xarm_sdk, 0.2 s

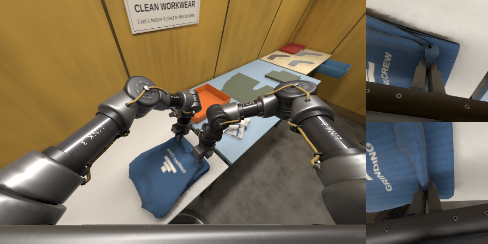R 409 -83 896, -13 16 -98, 60 -78 -21, 7. L 543 21 896, -13 17 -98, 60 -77 -21, 7. Base. Head 0 48. Camera 129 0 1506, 67 0 -74, 0 -100 0
right.set_servo_cartesian([409.3, -83.2, 896.0, -168.0, 0.0, 37.6])
right.set_gripper_position(52)
left.set_servo_cartesian([542.7, 20.7, 895.7, -167.6, -0.1, 37.5])
left.set_gripper_position(54)
base.move(0.0, 0.0, 0.0)
head.move(-0.1, 48.1)

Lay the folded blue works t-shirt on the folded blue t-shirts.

right.set_servo_cartesian([414.5, -90.3, 889.9, -168.1, -0.1, 37.6])
right.set_gripper_position(38)
left.set_servo_cartesian([547.9, 13.6, 889.6, -167.9, -0.2, 37.5])
left.set_gripper_position(35)
